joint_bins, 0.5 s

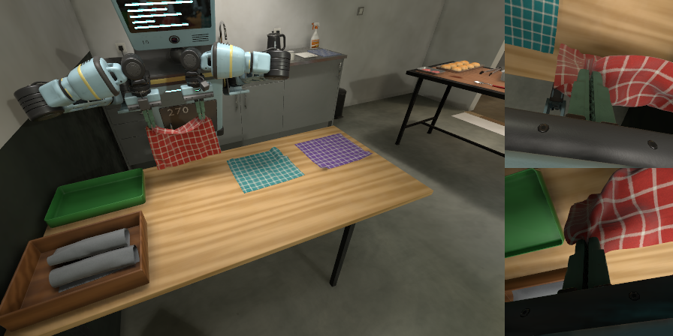R joints 127 44 -73 132 -63 102 -87, 316 -162 294, -5 0 -100, 0 100 0, 2. L joints 131 18 -77 122 -70 97 107, 317 28 293, 4 0 -100, 0 -100 0, 2. Torso joints 425. Base. Camera 1232 -75 681, -77 26 -59, 34 94 -4

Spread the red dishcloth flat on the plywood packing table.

128 128 128 128 128 128 128 1 128 128 128 128 128 128 128 2 128 128 128 128
